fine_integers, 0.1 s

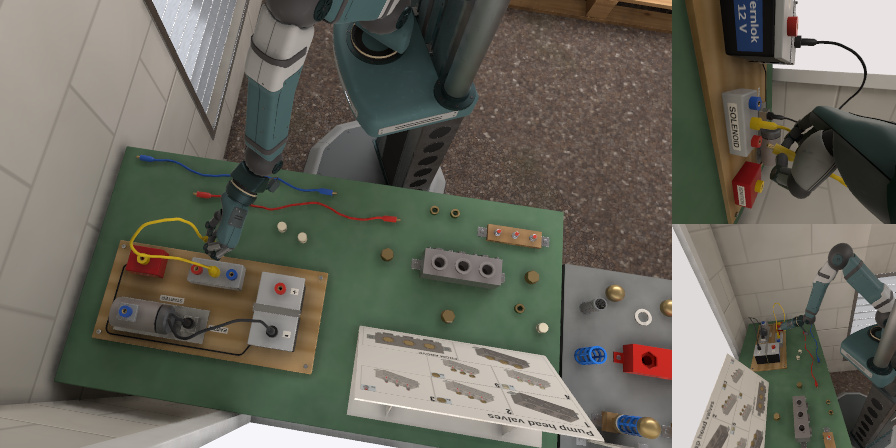R 535 328 118, 77 -6 -64, 18 98 12, 1, tips 17 35 106, 19 56 107, 7 45 63. Base. Camera 342 675 1174, -8 -28 -96, -97 26 1
53457,32800,11767,2699,22473,394,60,1733,3502,10566,1903,5640,10747,656,4484,6293,0,0,0

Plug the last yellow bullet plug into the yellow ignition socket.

59079,31914,12100,2382,20862,67,0,2053,5326,9416,2278,3641,9335,657,4486,6284,0,0,3
